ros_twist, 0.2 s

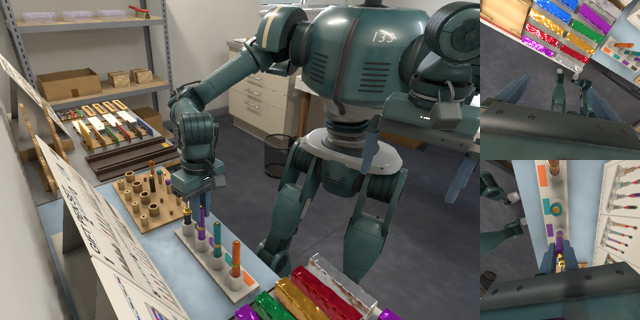R 457 -158 901, 0 0 -100, 99 -11 0, 15. L 371 200 1101, 0 0 -100, 0 -100 0, 110. Base. Camera 837 224 1355, -70 -51 -51, -60 80 2

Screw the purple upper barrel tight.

right_twist: {linear: {x: 0.000, y: 0.000, z: 0.025}, angular: {x: 0.00, y: 0.00, z: 0.29}}
right_gripper: {position: 0.000}
left_twist: {linear: {x: 0.000, y: 0.000, z: 0.000}, angular: {x: 0.00, y: 0.00, z: 0.00}}
left_gripper: {position: 0.110}
cmd_vel: {linear: {x: 0.000, y: 0.000}, angular: {z: 0.00}}
